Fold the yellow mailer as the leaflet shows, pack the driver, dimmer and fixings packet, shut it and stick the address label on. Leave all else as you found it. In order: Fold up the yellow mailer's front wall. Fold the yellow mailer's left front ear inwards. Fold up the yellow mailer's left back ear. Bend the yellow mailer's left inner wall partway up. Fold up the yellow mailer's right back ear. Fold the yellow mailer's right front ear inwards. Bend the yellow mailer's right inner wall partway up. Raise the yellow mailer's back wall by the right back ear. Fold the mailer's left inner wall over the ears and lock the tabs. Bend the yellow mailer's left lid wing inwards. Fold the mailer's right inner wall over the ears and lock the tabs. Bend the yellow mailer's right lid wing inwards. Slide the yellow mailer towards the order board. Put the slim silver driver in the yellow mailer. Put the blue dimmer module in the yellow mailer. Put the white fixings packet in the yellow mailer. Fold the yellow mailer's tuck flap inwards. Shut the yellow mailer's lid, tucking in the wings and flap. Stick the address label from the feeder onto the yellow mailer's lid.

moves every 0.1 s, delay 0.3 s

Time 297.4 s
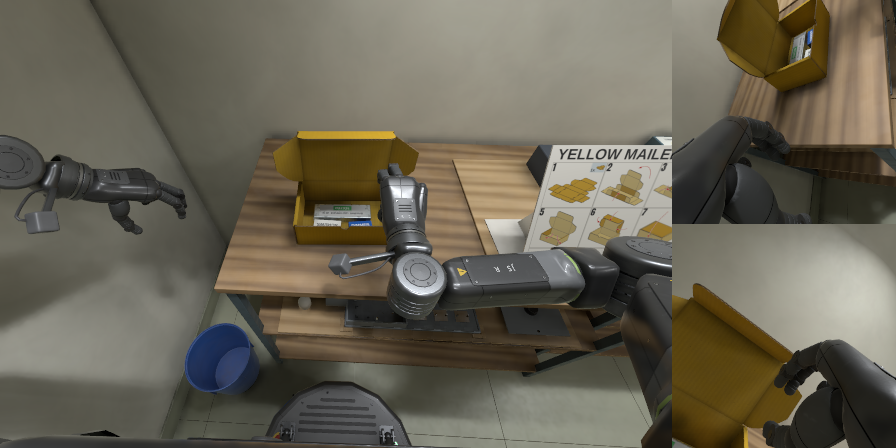C551 R526597350501564577501423564035t515522624i523572625m507572626r490540566l479539559e605583298 L414607341494599509417500444066t515494624i524413625m507413626r490460566l478461559e367549254 E502550

hold
R502499500
R502499500
hold
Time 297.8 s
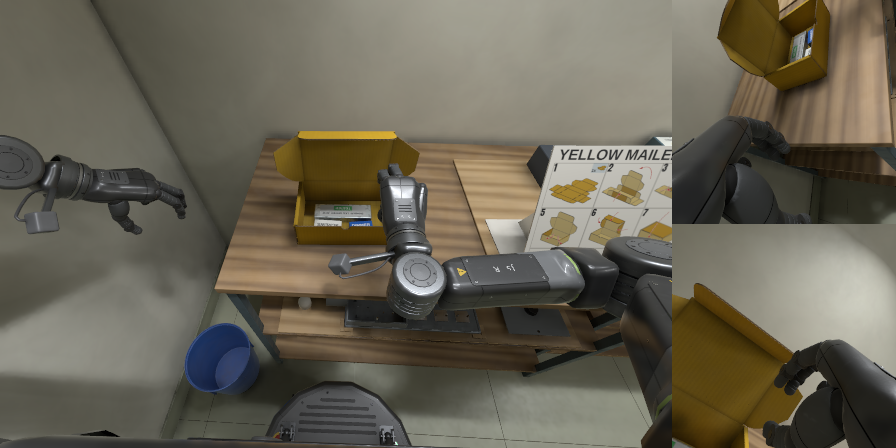C551 R526597350501564577501423564035t515522624i523572625m507572626r490540566l479539559e605583298 L414608341494599509418500443066t515494624i524413625m507413626r490460566l478461559e368549254 E502550

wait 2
R503500501499500499500
R506503505496499498500e505499496
R510506509493497496500e510499491
R514509512489496495500e516501486
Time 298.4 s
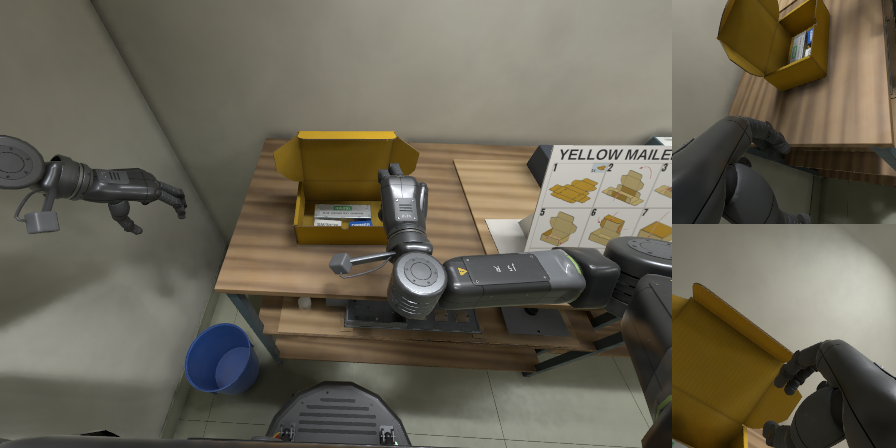C551 R526597350501564577500423564035t515522624i523572625m507572626r490540566l479539559e606583298 L414608341494599509417500444066t515494624i524413625m507413626r490460566l478461559e368549254 E502550

R519510514487494495500e521500481
R523508515486491496500e525498476
R527503514486488497500e528496471
R529494512488487499500e529493469
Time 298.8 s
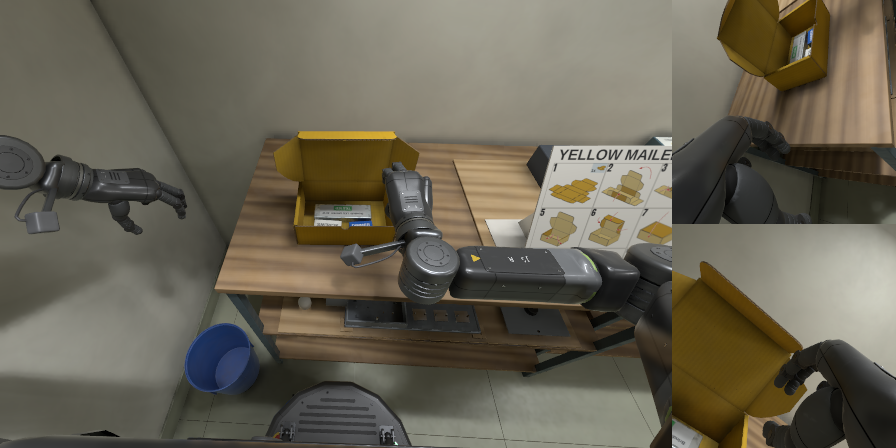C551 R530600354502573569493432573035t515522624i523572625m507572626r490540566l479539559e610583295 L414608341494599509417500443066t515494624i524413625m507413626r490460566l478461559e368549254 E502550

R530484510493486502500e529490467
R530473507498485505500e528488465
R530463505502485507500e526486465
R528455503506487508500e522485467
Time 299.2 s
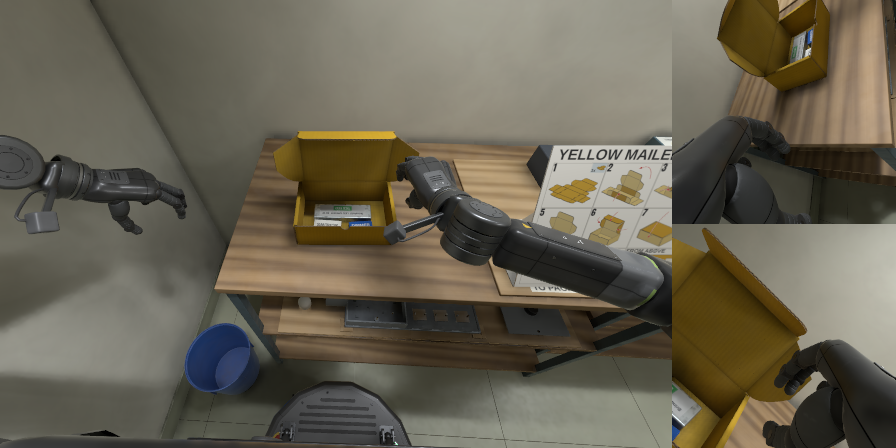C551 R539602359497583555480445581035t515522624i523572625m507572626r490540566l479539559e620581284 L414607341494599509417500444066t515494624i524413625m507413626r490460566l478461559e368549254 E502550

R525451501509489508500e518485471
R521453499510491507500e514486476
R518459498510493505500e511488480
R513469498508496504500e507491486
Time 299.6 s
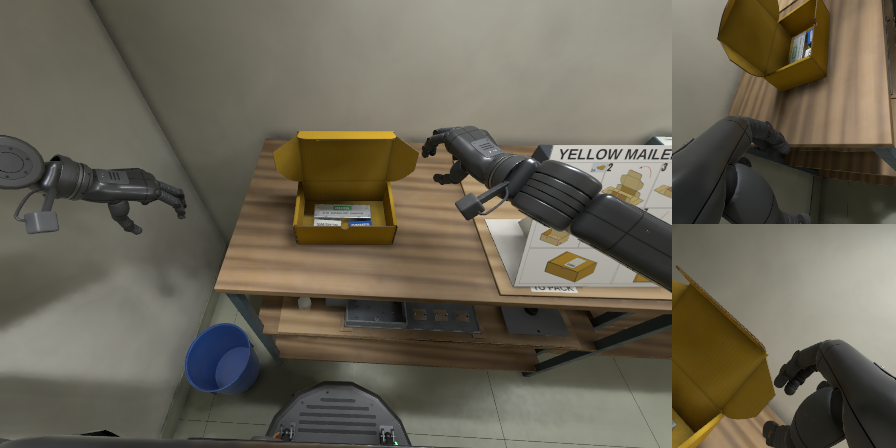C551 R551586362477580555468440574035t515522624i523572625m507572626r490540566l479539559e631576271 L414607341494599509418500443066t515494624i524413625m507413626r490460566l478461559e367549254 E502550

R507482499505498502500e504496492
R502494500
hold
hold
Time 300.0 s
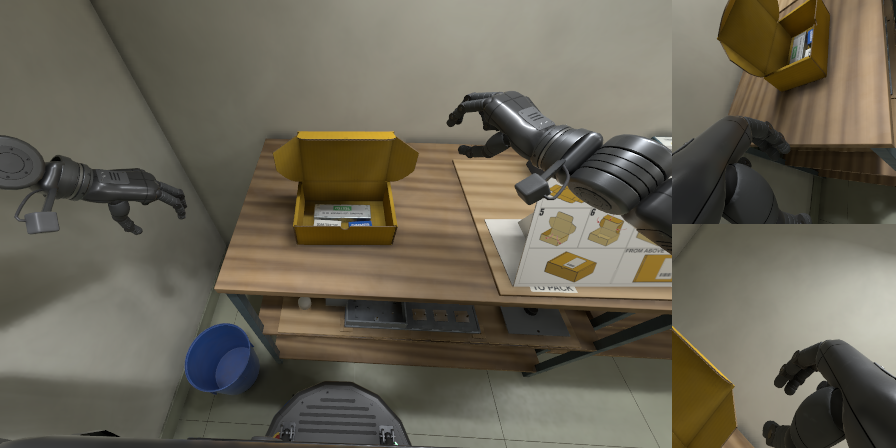C551 R557570362467571562467430563035t515522624i523572625m507572626r490540566l479539559e635571263 L414608341494599509417500443066t515494624i524413625m507413626r490460566l478461559e367549254 E502550

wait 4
R499500500
hold
hold
hold
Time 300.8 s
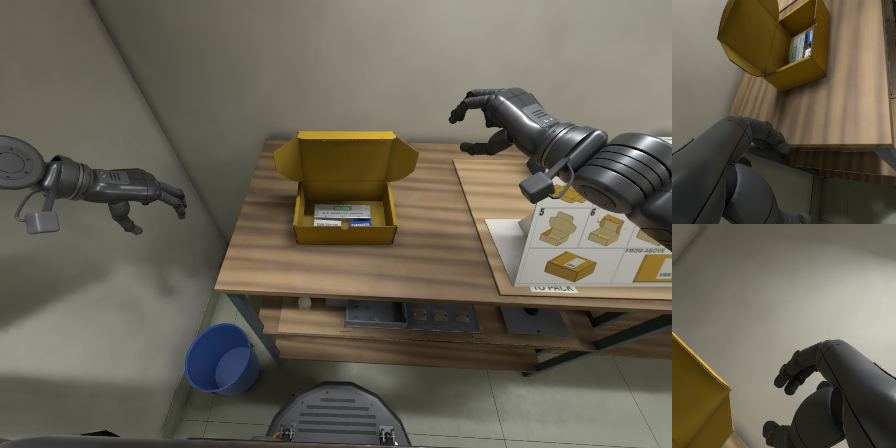C551 R557570362467571563466429562035t515522624i523572625m507572626r490540566l479539559e635570262 L414608341494599509417500444066t515494624i524413625m507413626r490460566l478461559e367549254 E502550

hold
L501498501
L503497503501501500500
L506494507502501499500
L509492510503501498500
Re500500500 L512490513504501498500e502502509
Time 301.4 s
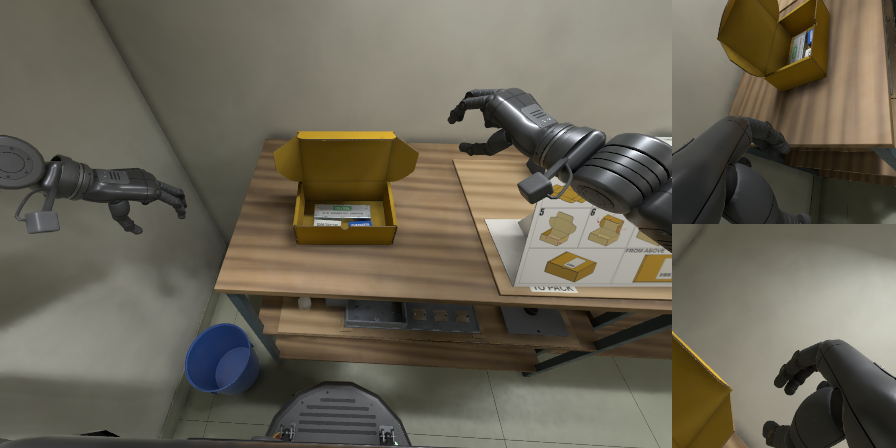C551 R557570362467571563466429562035t515522624i523572625m507572626r490540566l479539559e635571262 L414607341494599509417500443066t515494624i524413625m507413626r490460566l478461559e367549254 E502550

L515489515505502498500e503504511
L518488517506503496500e504505512
Re500501499 L520485519506503495500e504506514
L523484520506502494500e505510515
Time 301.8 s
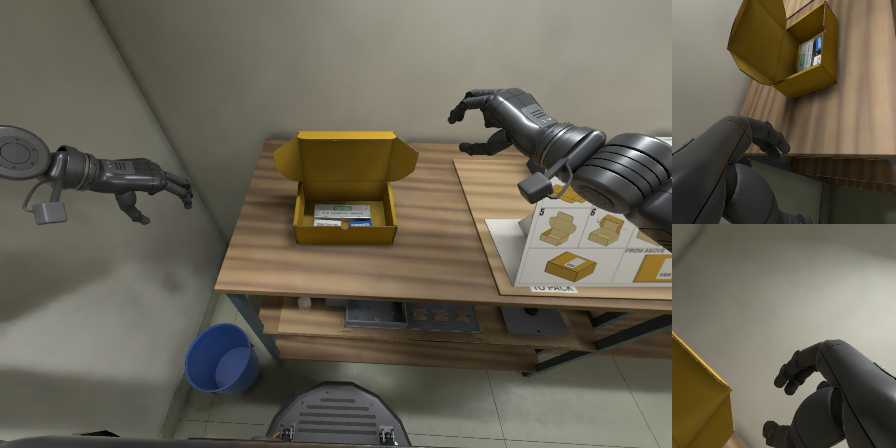C551 R557570362467571563466429562035t515522624i523572625m507572626r490540566l479539559e635571262 L417605345496599513417504445066t515494624i524413625m507413626r490460566l478461559e368548257 E502550

L526484520507502492500e505512515
L527484520507502491500e505514514
L527482520507501489500e506514515
L526482519507501488500e506517513
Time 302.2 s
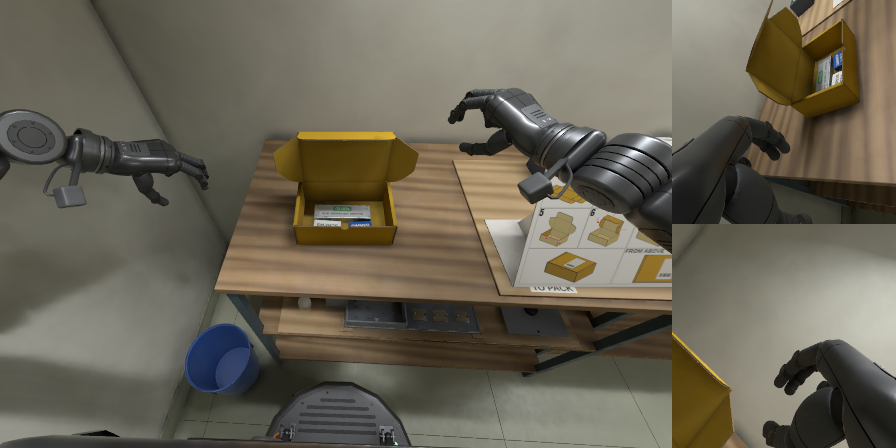C551 R557570362467571563467429562035t515522624i523572625m507572626r490540566l479539559e635571262 L426599354505597522415515449066t515494624i524413625m507413626r490460566l478461559e369551263 E502550

L523482518507500487500e507522512
L519483516507499486500e507524509
R500499499 L515484515506498486500e507525506
L510484514505497486500e507525504
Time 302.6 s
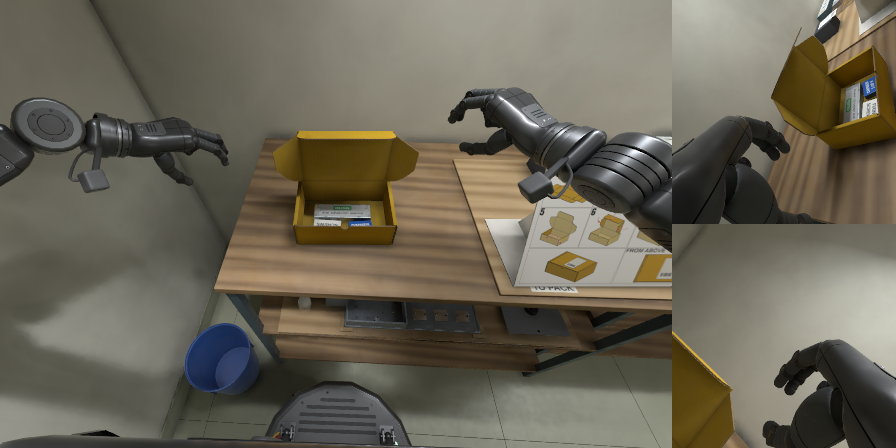C551 R557570362467571562467429562035t515522624i523572625m507572626r490540566l479539559e635571262 L436592361518594530418531453066t515494624i524413625m507413626r490460566l478461559e372557269 E502550

L505485513504495486500e507525502
L500488511504495486500e506524499
L496490510504495487500e505523496
L493492508503494489500e505521496
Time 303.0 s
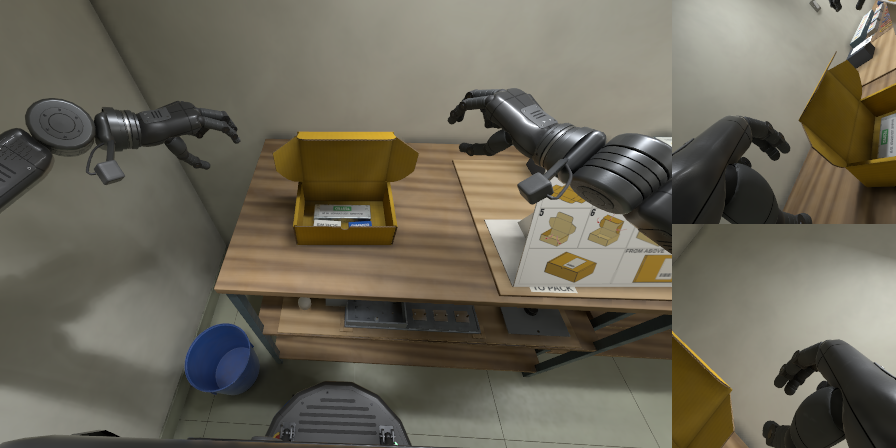C551 R557570362467571563467429562035t515522624i523572625m507572626r490540566l479539559e635571262 L443585369536585539428552454066t515494624i524413625m507413626r490460566l478461559e375567272 E502550

L491494506502494491500e505518496
L491495505502495492500e504515496
L492497504501496494500e503511496
L494498502501498496500
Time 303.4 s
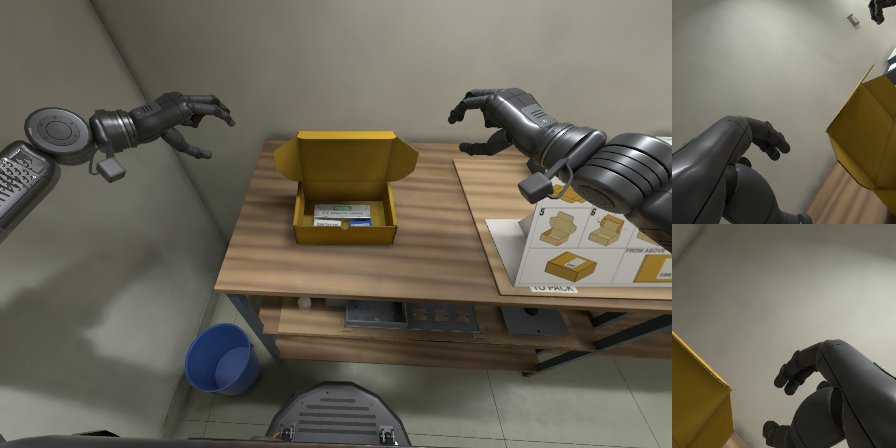C551 R557570361467571562467429562035t515522624i523572625m507572626r490540566l479539559e635571262 L442581373545576546440564452066t515494624i524413625m507413626r490460566l478461559e377576271 E502550

L497498501501499498500
hold
hold
R500501501 L503501499i500499500
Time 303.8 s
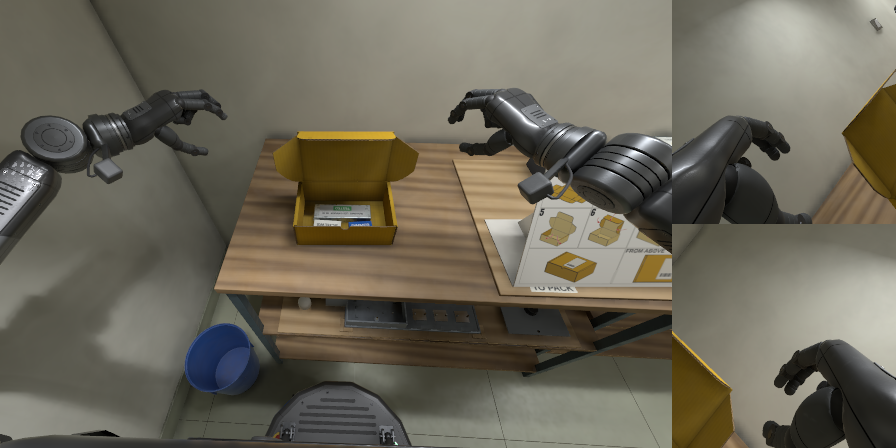C551 R557570361467571563466429562035t515522624i523572625m507572626r490540566l479539559e635571262 L439580375550571550450570450066t515494624i524413625m507413626r490460566l478461559e378581270 E502550

R500512509t500494500i500506500m500506500 L519509499t500503500i500496500m500496500
R500525518t500488500i500512500m500512500 L538518499
R501532524500500501500t500484500i500516500m500516500 L549524500
R502532525t500486500i500513500m500513500 L547522500500499499500
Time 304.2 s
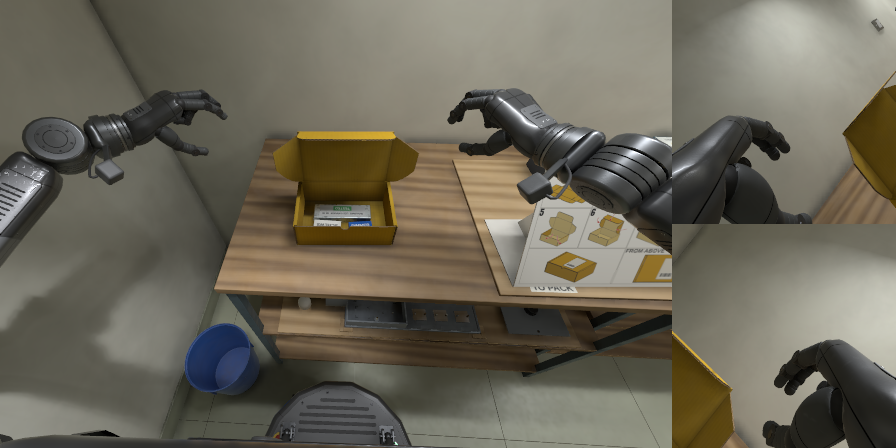C551 R557570362467571563466429562036t515521624i523572625m507572626r490540566l479539559e635571262 L440580375550571550450571450067t515494624i524413625m507413626r490460566l478461559e378582270 E502550

R501532524t500492500 L531514499
R499530524500499500500 L513504500
R494518527 L506500512
R489506532 L510501526
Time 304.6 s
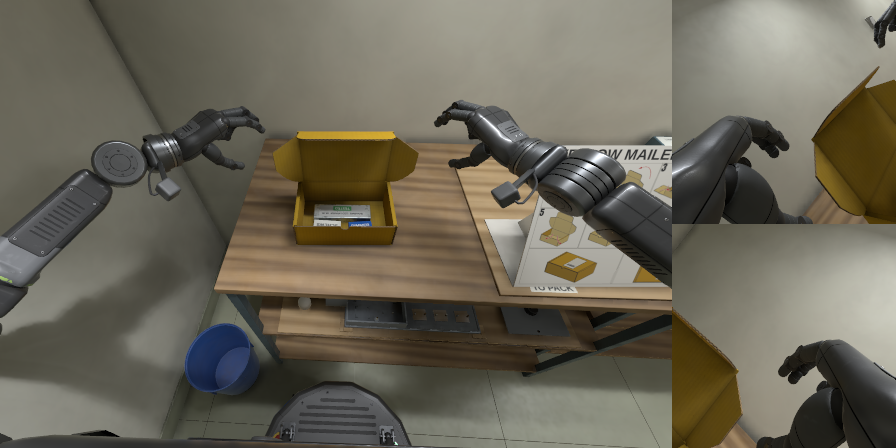C551 R557583371466571562467429562069t515505624i523589625m507589626r490540566l479539559e631578266 L458589375550571550451571450073t515497624i524409625m507409626r490460566l478461559e382586273 E502550

R485501535 L515501534
R484501534 L517501533e524503530
R480501527500501500500 L522501526
R476501518 L525501517
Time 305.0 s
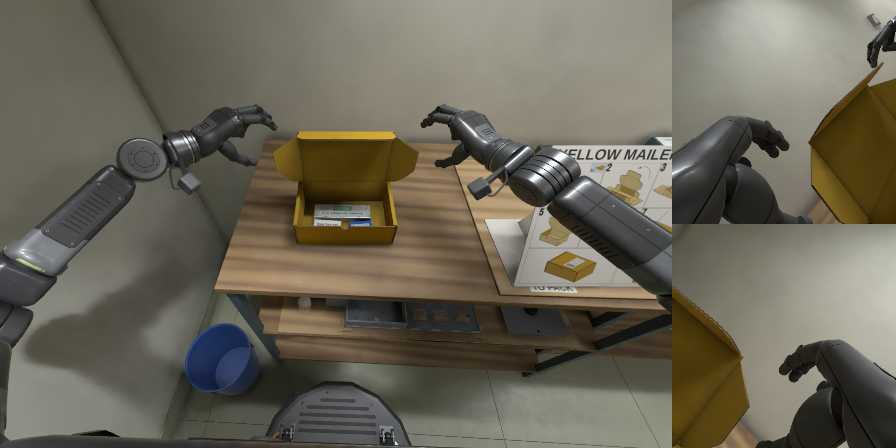C551 R554590384466571562466429562073t515503624i523591625m507591626r490540566l479539559e626582275 L462590382550570550451571450073t515497624i524409625m507409626r490460566l478461559e387588279 E502550

R482499508 L517499507
hold
hold
L500499498
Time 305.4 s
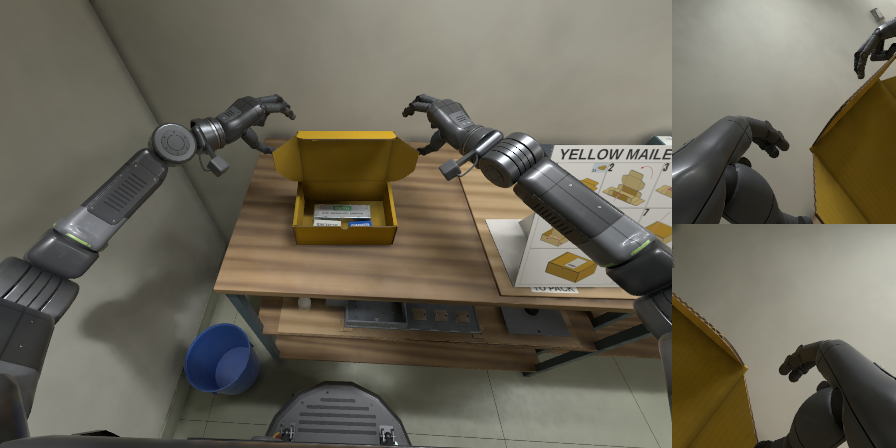C551 R545591393466571562467429563073t515503624i523591625m507591626r490540566l479539559e617585285 L471591392550571550451571450073t515497624i524409625m507409626r490460566l478461559e396589289 E502550

hold
hold
hold
hold
L500499498
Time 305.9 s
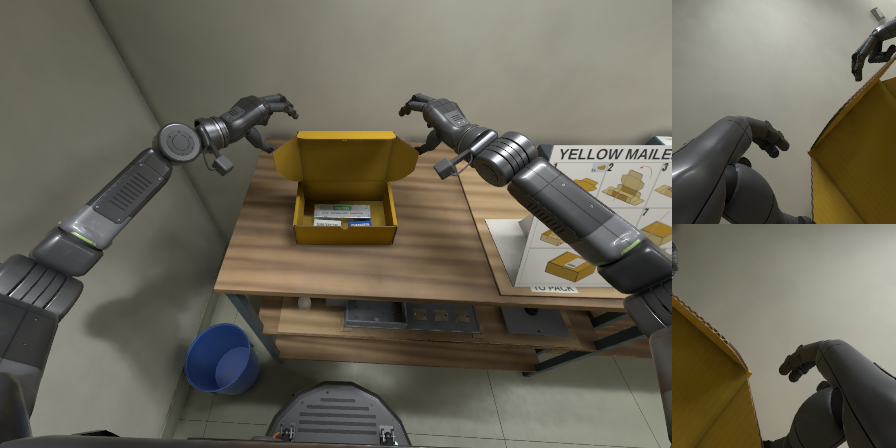C551 R545591394466571562467429563073t515503624i523591625m507591626r490540566l479539559e615586286 L471591392550570551451571450073t515497624i524409625m507409626r490460566l478461559e397589291 E502550

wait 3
R498499494 L501499494
R495498489500499500500 L503499489
R492498486500495500500 L506499486
R489498485500490500500 L508498486
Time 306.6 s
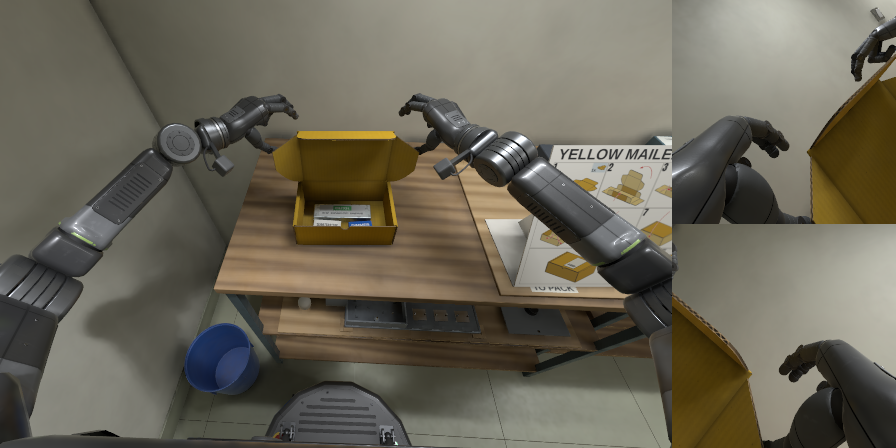C551 R545591394466571562467429562073t515503624i523591625m507591626r490540566l479539559e615586286 L471591392550570550451571450073t515497624i524409625m507409626r490460566l478461559e397589290 E502550

R486499486500487500500 L512498486
R484499487500486500500 L514498488
R484499490500487500500t501500500 L514498491
R486498493500490500500 L513499494
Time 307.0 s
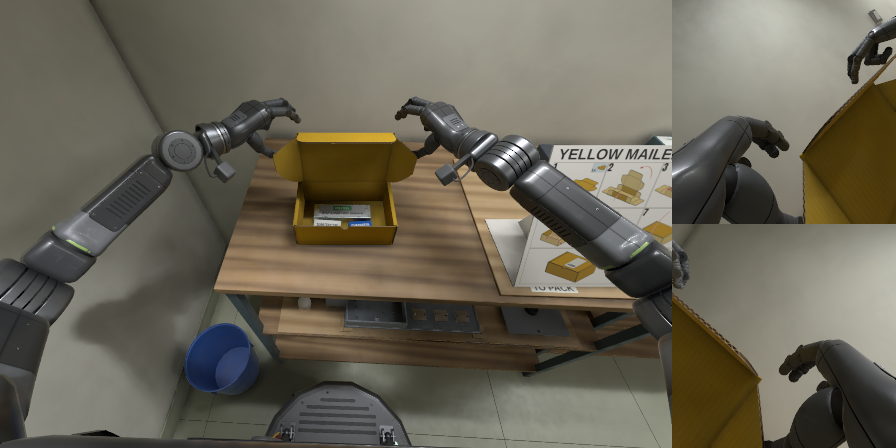C551 R541591389462571560463429560073t514503624i523591625m507591626r490540566l479539559e617583285 L473591387550570551451571450073t515497624i524409625m507409626r490460566l478461559e395589288 E502550

R487498494500491501500t502500500 L512499495t501499500
R488499495499493500500 L512499496
R488499497t504503500 L513499497
R488501497 L511499498500499500500
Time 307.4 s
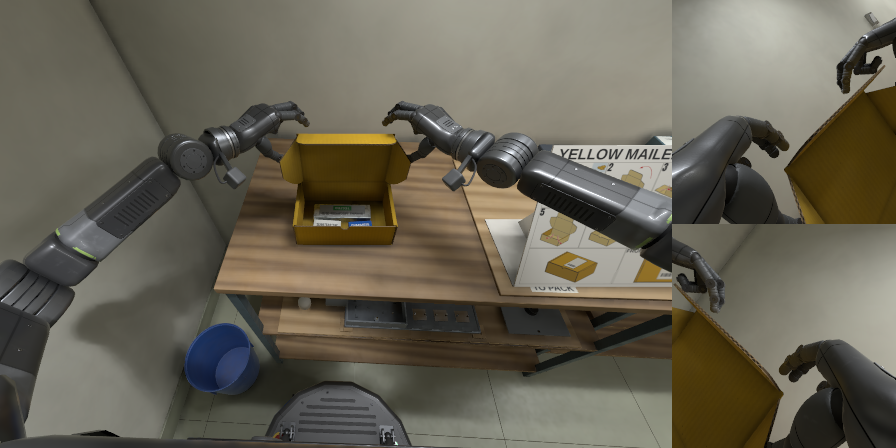C551 R535591385453571553453429552074t513501624i523591625m507591626r490540566l479539559e621567289 L478591384550570551451571450074t514498624i524409625m507409626r490460566l478461559e395589288 E502550

Rt505505501 L507499498t503497501
R497500498500500501500 L503499499
Lt504496501
Rt504504501
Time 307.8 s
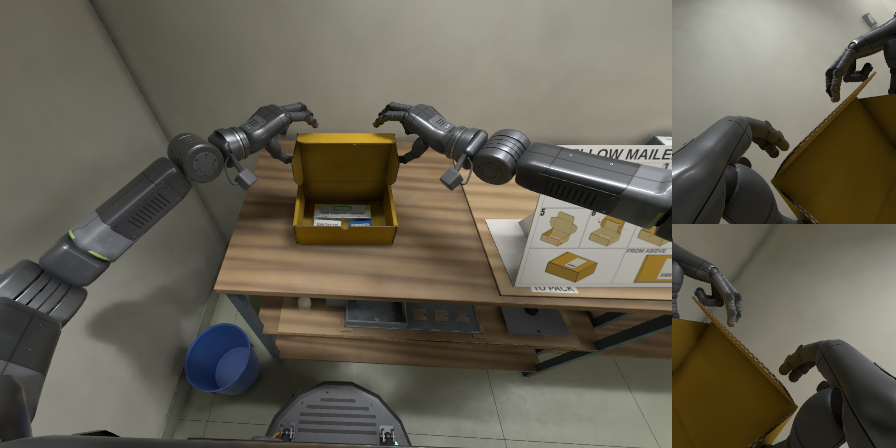C551 R531591384450571549449429550075t513501624i523591625m507591626r490540566l479539559e619558293 L483591383549571551451571450075t513499624i524409625m507409626r490460566l478461559e398591290 E502550

R499499499
Rt504503500 Lt503497500
Rt504503500 Lt503497500
Lt503497500
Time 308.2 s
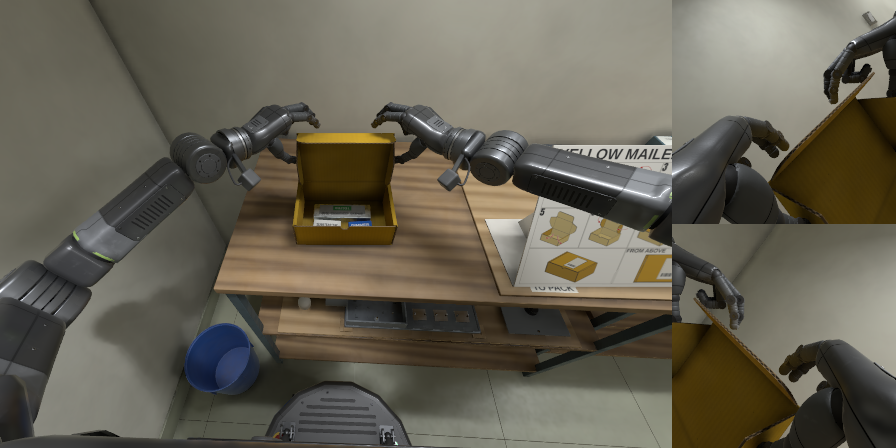C551 R530591384449571549450429550073t514502624i523591625m507591626r490540566l479539559e619559293 L484591383549571551451571449074t514498624i524409625m507409626r490460566l478461559e398592290 E502550

hold
R498503495 L501502495
R496508490 L503507491
R498511489 L502511490
R501512492 L500512492
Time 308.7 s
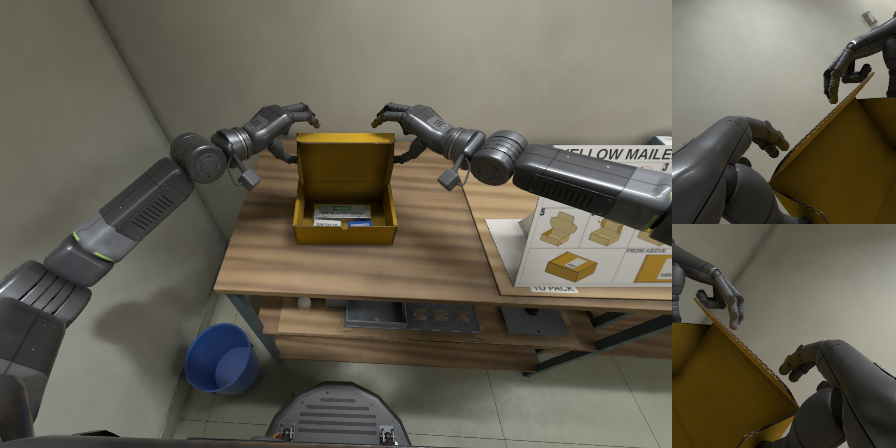C551 R530591384449571549450429550073t515503624i523591625m507591626r490540566l479539559e619559293 L484591383549571551451571449073t515497624i524409625m507409626r490460566l478461559e398592290 E502550

R501509492 L499509492
R499506488 L499506488
R499505483t501500500 L499505483t502500501
R499505478 L500504478
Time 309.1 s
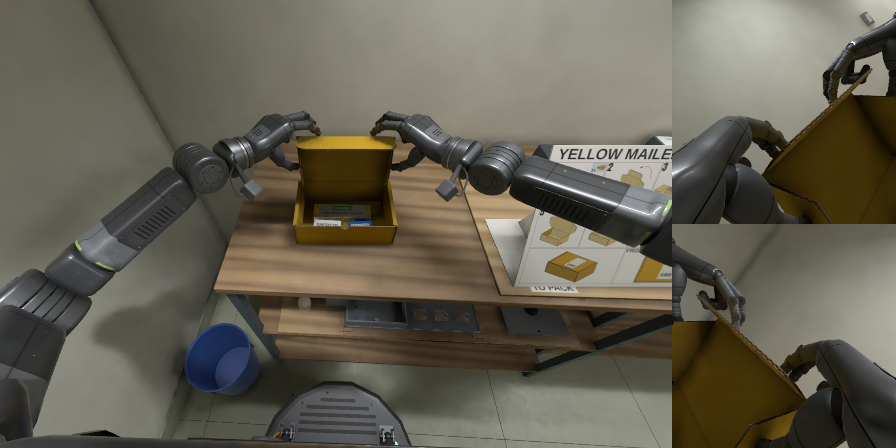C551 R530594381449570549450429550071t516504624i523591625m507591626r490540566l479539559e620566291 L484594380549571551451571449072t515496624i524409625m507409626r490460566l478461559e398594287 E502550

R500505475i501498500 L500504475
R500506474t501500501 L500506474i500502501
R500508475 L500508475t501500500m500501500
R499510476i500498501 L500510476t500496500i500504500m500503499r500500498l501500499
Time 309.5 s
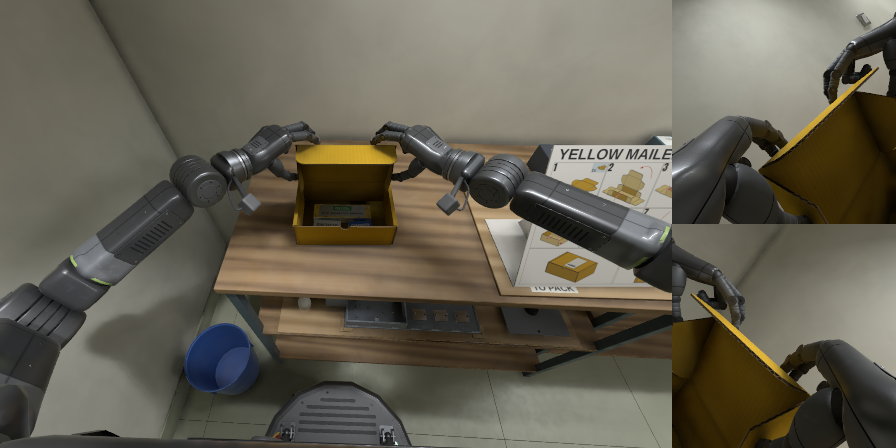C551 R530597376449571549450429550072t516504624i523592625m507591626r490540566l479539559e622576285 L484597375549571551451571449073t516496625i524408625m507409626r490460566l478461559e396597282 E502550

R502513478t501500500 L498513478t500491500i500506500m500505499r500500497l501500497
R505514481t500499500i500497501m499499500 L494514481t501489500i500506500m500506500r500500497
R506516484t500504500i500495500m499497499r500500498l500500499 L493516484t501494500i500504500m500502500r500500497l500500497
R504517488t500510500i499494500m500494499r500500497l501500497 L495517488t501498500i500505500m500503500r500500497
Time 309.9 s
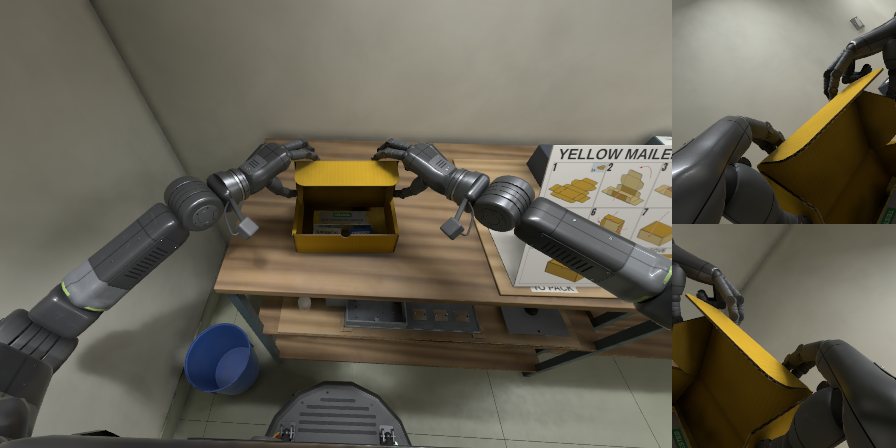C551 R530600365449571549450429550073t516503625i524591625m507591626r490540566l479539559e623584276 L484600365549571551451571449071t515496625i524410626m507410625r490460566l479461559e394602275 E502550

R502518491t501512500i499493500m500494499 L498518491i500505500r500500497l500500498
R501517494t501507500i500495500m500497500r500500497l501501497 L499518494r500499498l500499498
R500512497i500494499m500497500r500500497 L499513497l500499499
Rl500500498 L500506499t501501500r500499500l500500501
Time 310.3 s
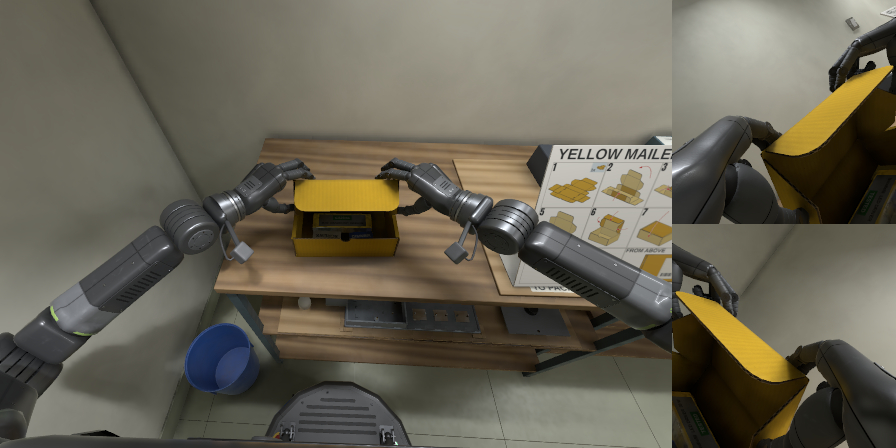C551 R532607359449571549450429550067t515506625i524588626m506588625r490540565l479539558e625588270 L482607358549570551451571449059t514489625i524413626m507415625r490460562l479460555e392603268 E502550

R499501500t500500499i500496500r500500497l500500498 Lt500502500r500499502
Rr500501498 Lr500500503l501501502
Rt500499499r500501500l500500501 Ll501500502
Rt501499500r500501502 Lt500501500r500500502l500500502
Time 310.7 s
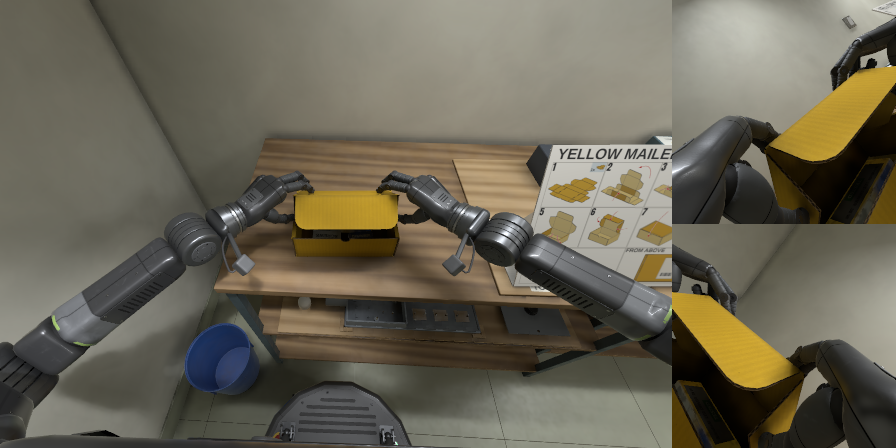C551 R532612357449570549450429549058t515511625i523584625m506583625r490540561l479540555e625590268 L482612357549570551451571449058t515489625i524415626m507416625r490459560l478460554e392604265 E502550

Ri500498500m500501500r500500503l500500503 Li500501500l500500502
R500501499 L499501499r500500501
R500505495t501500500r500500502l501500502 L500504495t501501500r500500501
R500507492t501499500 L500508492t500502500i500498500m500497501r500500502l500500502
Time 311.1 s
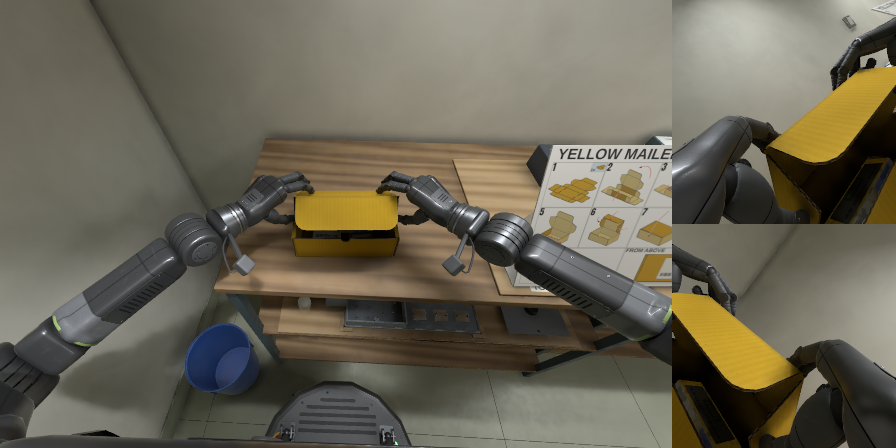C551 R532612357449570549450429550059t514509624i524584625m506583625r490541561l478540555e625590268 L482612357549571551451571449059t515490625i524416626m507416625r490459563l479460557e392604265 E502550

R500507493r500500502 L500507492t500506500i500493500m500493501
R500505495l500500501 L500505494t500506499i500492499m500493500
R500505495 L500504496r500501501
R499504495 L500505496t501507499i500499500
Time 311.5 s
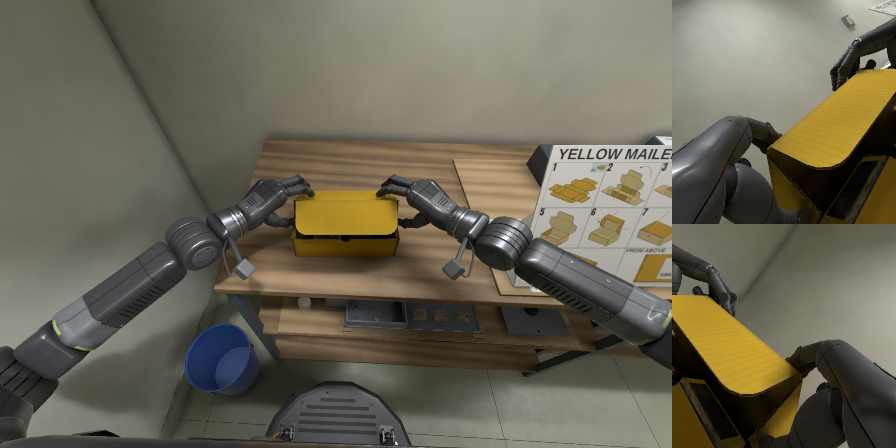C551 R532614356449571549450429550060t514508624i524584625m506583625r490541563l479540557e625591266 L482614355549571551451571449061t515491625i524415626m507416625r490459564l479461558e392605264 E502550

R499503497 Lt502509500i500501501
Lt503511500
Lt504513500i500501500
Lt504515499
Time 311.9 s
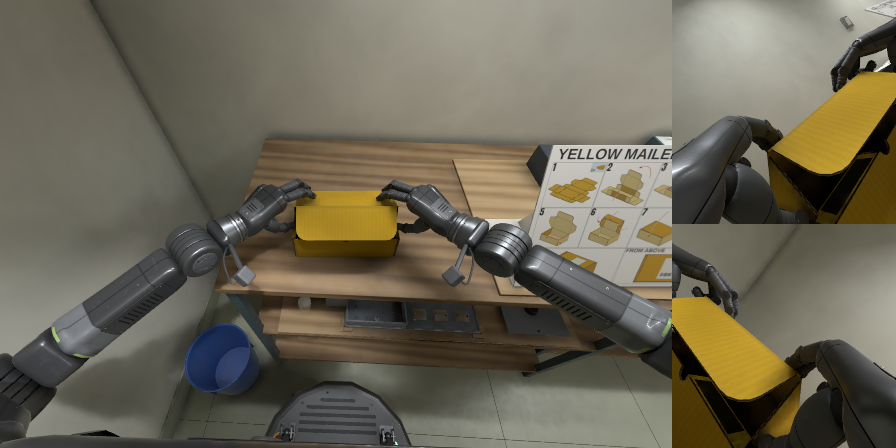C551 R533615354449570549450429550060t514510624i523586625m506583625r490541565l479540558e625592265 L482615353549570551451571450066t513490624i524407625m507409625r490460566l478460560e392606262 E502550

Lt505516499
R498498496496500496500t501497500i501498500m500501500l500499501 L493493500498501501500t505517498
R498492493491501491500t501494500i501501500m500505500r500500501 L484479502498502502500t505518498
R497487491488501488500t501492500i501505500m500507500 L485472509498505505500t503516498
R497485491487501487500i500505500m500507500 L494476516496508509500t499498500
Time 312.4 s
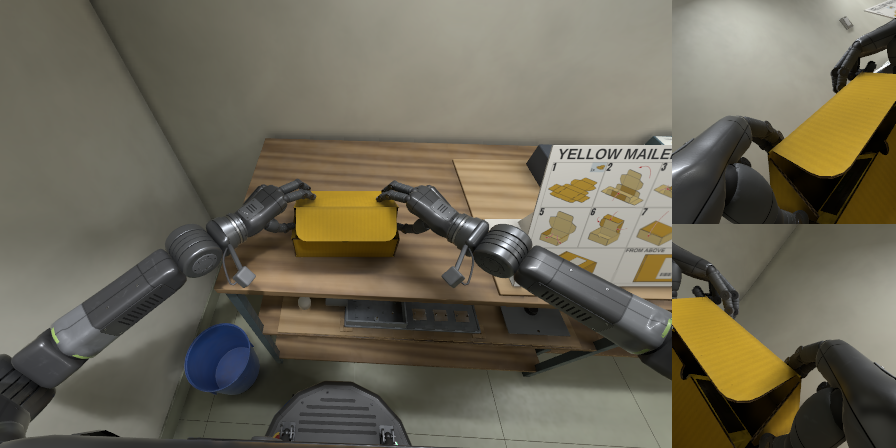C551 R533615354449570549450429550059t514510624i523586625m506583625r490541565l479540558e625592265 L482615353549570551451571450066t513490625i524409625m507409625r490460566l479460560e391606262 E502550

R498486490487501487500i500504500 L502484522495510512500t497491501
R498486491487501487500t500500501i500501500m500500501 L506489524494511513500t497490501
R498489492487503489500t500498500i500502500m500502500 L508490525494512514500
R498491495489505491500m500502500 L510489524494512514500
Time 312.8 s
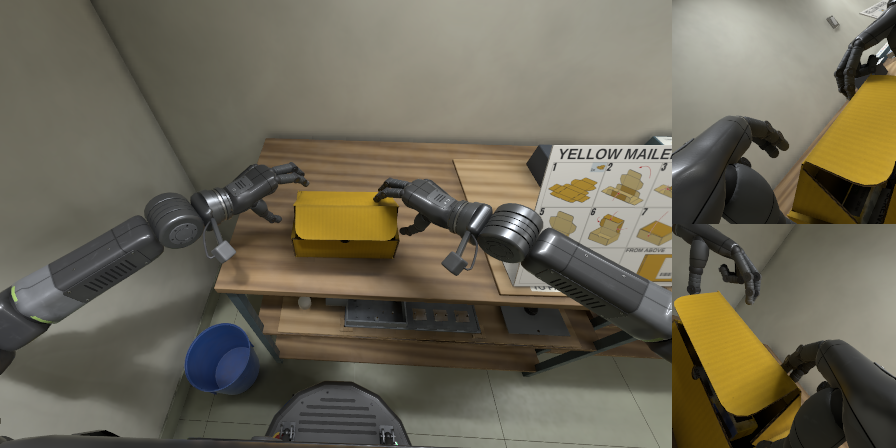C551 R532611350463585537440448561073t515503624i524591625m506591625r490541566l479539559e626589268 L478606357546577544440563451081t517505623i524409625m507409625r490460566l479460560e384591271 E502550

R497494496490507492500m500502500 L512491522495512514500
R497493497490508492500 L514494522495512515500
R497494498490508492500 L518499521497512515500e533486537
R497494498491508492500t500502500m500499500 L522504519498512515500
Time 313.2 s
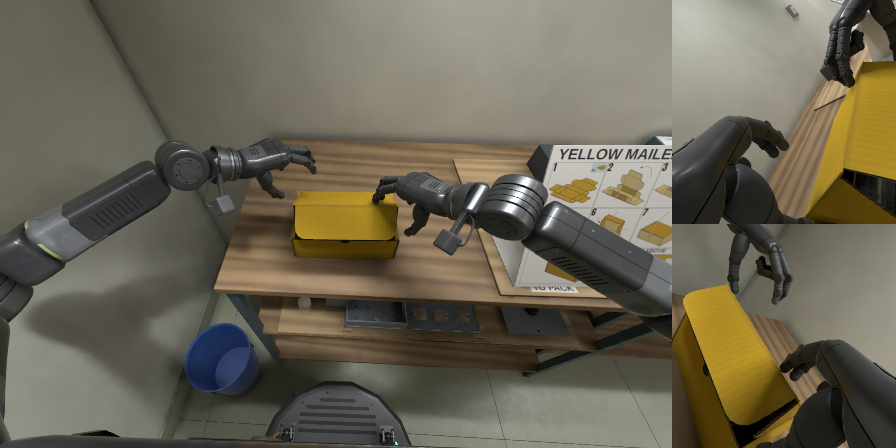C551 R532608346478595523438468571077t515501624i523594625m506593625r490541566l479539559e623586275 L480604367536588530422546458074t515498624i524409625m507409625r490460566l479460560e388580287 E502550

R496496498493511494500i500499500 L525508518499512515500
R494497498496515497500t500509501i500495501m500496500r500500499 L526509517500512516500
R493499498499517499500r500500498l500501499 L526510517500512515500
R492499498500517500500t500508500i500495500m500496500l500501498 L527511517500512515500
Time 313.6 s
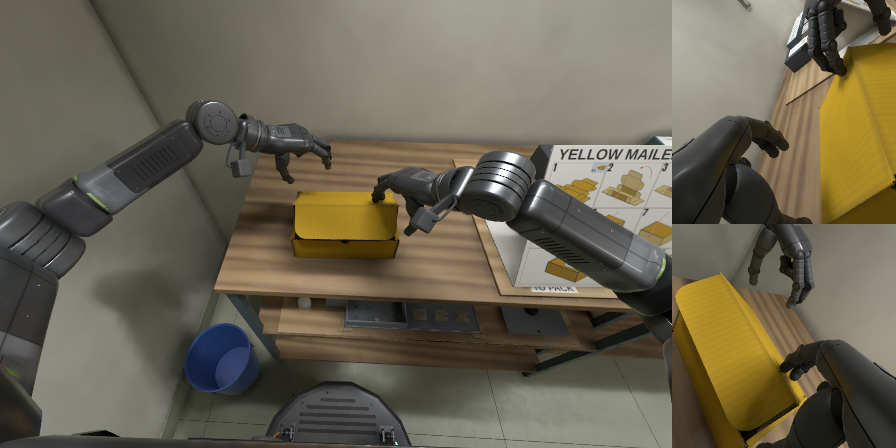C551 R531606345491599512444485582077t515502624i524595625m506593625r490541566l479539559e618585284 L487605375521596520408526471073t515498624i524409625m507409625r490460566l479460560e401575302 E502550

R492500498502516501500t500505500i500496500m500497500r500500498 L530517515500510512500
R493500499505515501500t500504500i500496500m500497500 L532522512501506508500
R494501499507513501500t500505500i500495500m500496500l501500499 L530530506501503504500
R494501500508513501500m500496500 L525535501501501502500
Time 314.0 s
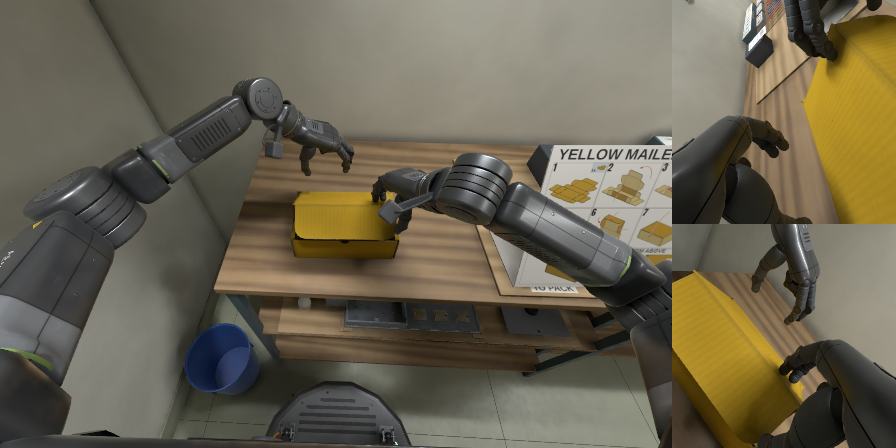C551 R529606345494599512462487592065t515509625i523590626m506589625r490541564l478539558e611587290 L496609382506598517401508485073t515498624i524409625m507409625r490460566l479460560e420570314 E502550

R495500500506509501500t500504500i500496500m500496500 L516532496
R497500499t500505500i500495500m500496500r500501498l500500499 L507524492e504510498
Rt500501500i500496500r500500497l500500498 L501514493
Rt500502500m500497500r499501498
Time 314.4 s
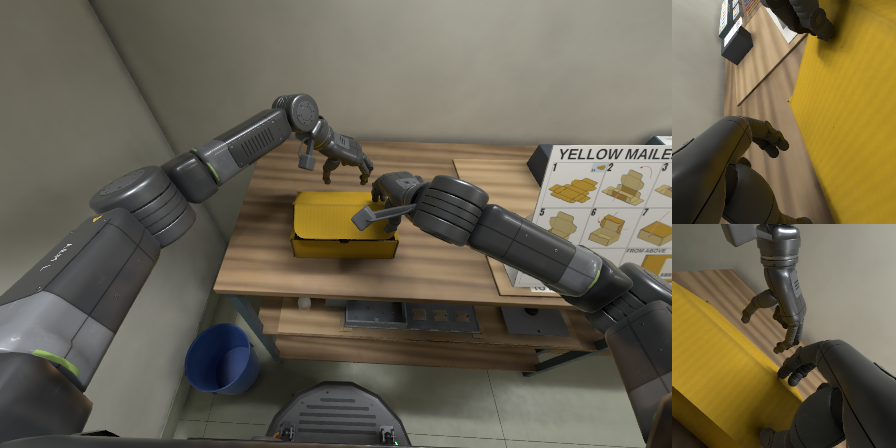C551 R526606345495598521481478596055t515515625i523585626m506585625r490541563l479540557e605592291 L507621385498599517400500491073t515498624i524409625m507409625r490460566l479460560e436573317 E502550

Ri500497500 L499500498
Rt500500499r500500501l500500501
L499499499
Ri500498500m500499500r500499502l500500502
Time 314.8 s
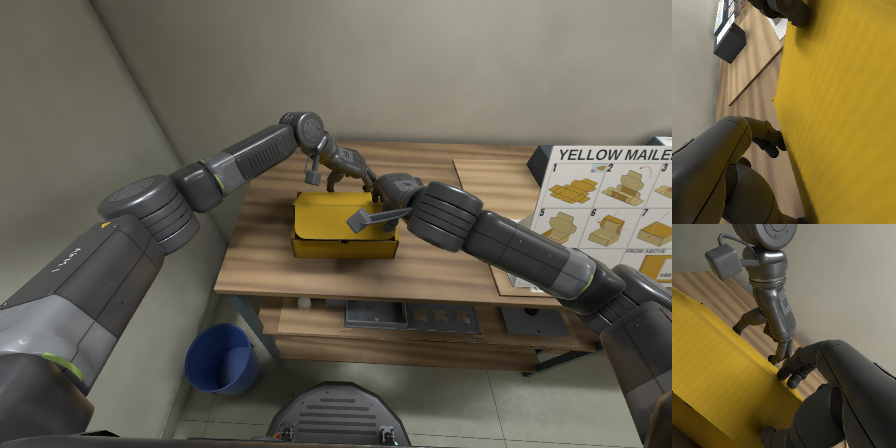C551 R526607346496597524485476596050t515517625i523583626m506581625r490541560l479540555e604593291 L510628383499598518400500491073t515498624i524409625m507409625r490460566l479460560e437576316 E502550

Rt500499500r500500502
Rr500500502
R499500499504500501500l501500501
R499502498508500501500t500498501r500500502l501500501
R499503498512500502500t500497500i500499500m500501500r500500502l500500502
R499503498513500502500t500499500i500498500m500499500
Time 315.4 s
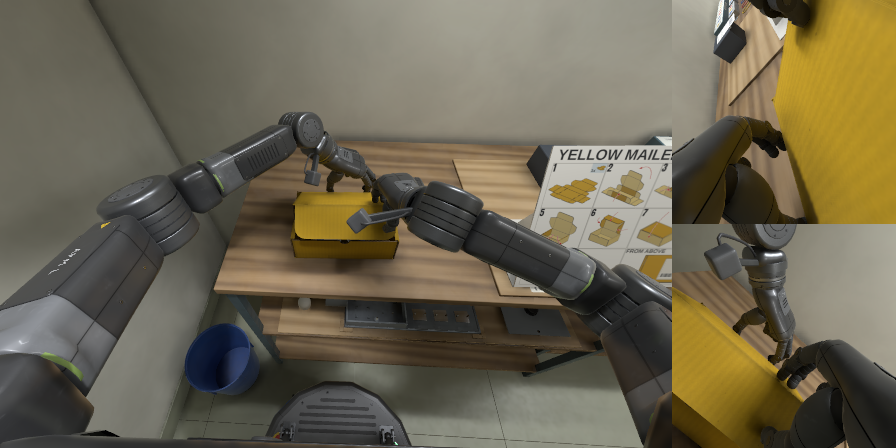C551 R526607346496597524485476596051t515516624i523582626m506581625r490541563l478540557e604593291 L510628383499598518400500491073t515498624i524409625m507409625r490460566l479460560e437576316 E502550

R499503499513499502500i500497500r500499501
R500502500513499502500t501500500m500499500
R500502500513498502500
R500502501513498502500t501501500i501498499m500499500
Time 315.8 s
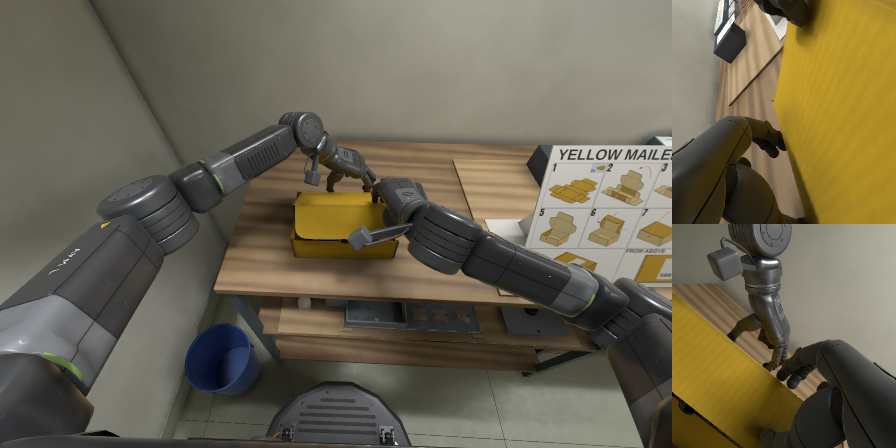C551 R526608346493593537486462592052t515514624i523582626m506581625r490541565l478540559e606596287 L510628383499598518400500491073t515498624i524409625m507409625r490460566l479460560e437576316 E502550

R500503501513498502500t500503500
R500503502514497503500t501511499i500495499m500495499r500501499l501500499
R500503502514496503500t501519497i499492499m500491498r500500497l501500497
R500502501514496503500t502521496i499490499m500490497
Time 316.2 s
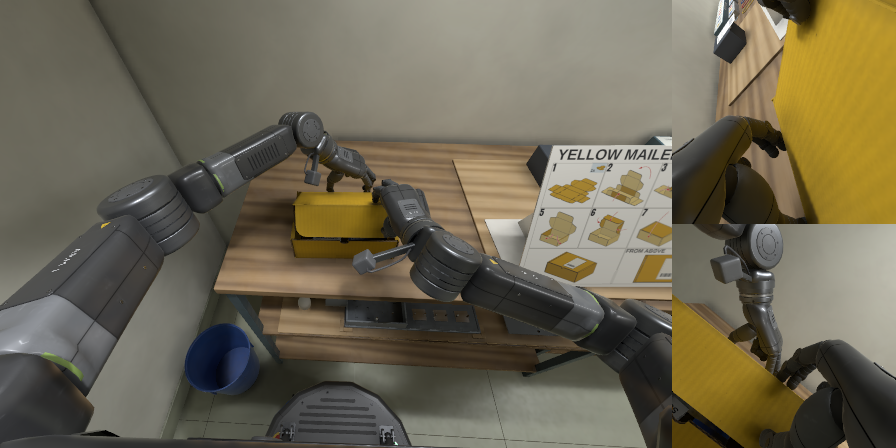C551 R526608347490584553485446583051t515513624i524579625m506580625r490540566l478540559e609599280 L510628383499598518400500491073t515498624i524409625m507409625r490460566l479460560e437576317 E502550

R500503501513496503500t502521495i499489499m500491498r500500497
R500503501512495503500t500507498i499494499m500496499r500500497l500500498e507502486
R501503500511495503500t499503500i499492499m500495500l500500498
R501503500510495502500t499499501i500495499m500497500r500500498
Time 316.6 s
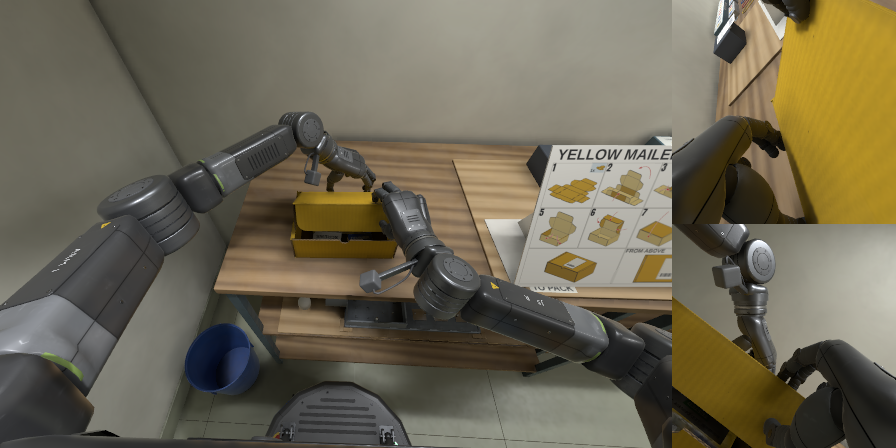C551 R526609348484574565484433572036t516524623i524575625m506574624r490540564l479540557e612602273 L510628383499598518400500491073t515498624i524409625m507409625r490460566l479460560e437576317 E502550

R501506499509495502500i500498500m500499500r500501500
R501509497508495502500t500502499i500501500r500500501l500500501
R501512494503497501500t500502499m500501500
R500511493497499499500t499494502i500499501m500502502r499501504l501498503
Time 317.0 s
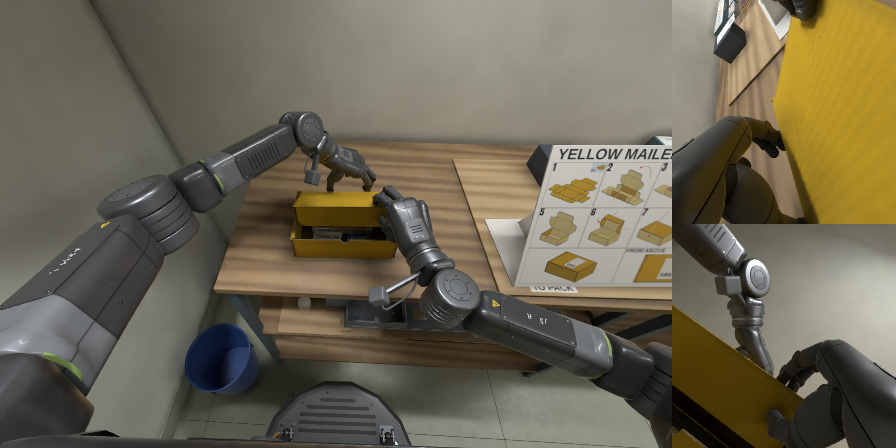C551 R526610349476561576482421558022t517531622i523570625m506568624r490540560l479540554e615603267 L510628383499598518400500491073t515498624i524409625m507409625r490460566l479460560e437576317 E502550

R499509494493500498500t498494502i500500501r499500505l500499504
R499507495493500498500t498499501i500498500m500498500r500500503l500500502
R499505497495500498500t499504499r500501498l500501499
Rt499504499r500500497l501501497
